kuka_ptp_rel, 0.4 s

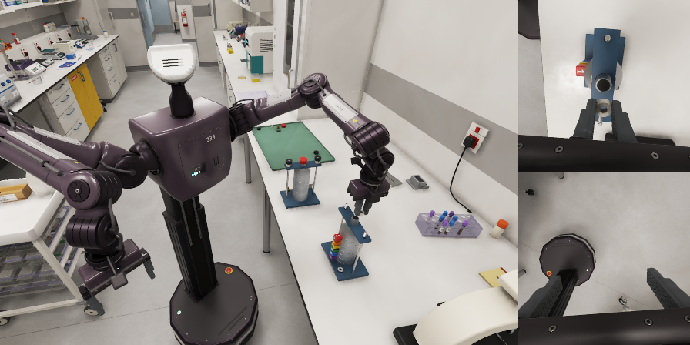R joints 15 133 -9 131 -66 37 130, 322 -377 315, 0 0 -100, 0 -100 0, 110. L joints 122 30 -129 71 -79 32 -91, 585 276 282, 0 0 -100, 58 82 0, 19. Torso joints 862. Base. Camera 784 -403 901, -56 58 -59, 72 69 -1

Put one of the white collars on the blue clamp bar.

R: PTP_REL {A1 0.41, A2 0.05, A3 0.02, A4 0.37, A5 -0.09, A6 0.08, A7 0.21}
L: PTP_REL {A1 -4.83, A2 -9.03, A3 -1.10, A4 -12.35, A5 0.64, A6 3.97, A7 -2.20}
L: GRIP(13.9)
